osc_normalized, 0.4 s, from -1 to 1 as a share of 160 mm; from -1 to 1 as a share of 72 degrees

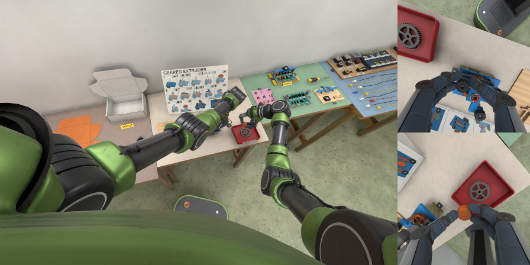R 619 -145 133, 5 20 -98, -23 -95 -21, 19, tips 0 -18 145, 12 17 146, -12 18 146. L 576 2 117, -1 -2 -100, -63 77 -1, 15, tips 0 17 145, 12 -11 144, -12 -19 146. Base. Head 13 63. Camera 95 11 962, 44 10 -89, 22 -98 0

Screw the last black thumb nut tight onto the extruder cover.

[-0.005, -0.001, 0.003, 0.000, 0.000, 0.000, 0.93, 0.000, 0.000, 0.000, 0.000, 0.000, 0.000, 0.000, 0.000, 0.000, -0.003, 0.005, 0.001, 0.002, 0.000, -0.643, 0.99, 0.000, 0.000, 0.000, 0.000, 0.000, 0.000, 0.000, 0.000, 0.000, -0.002, -0.001, 0.000, 0.000, 0.000]
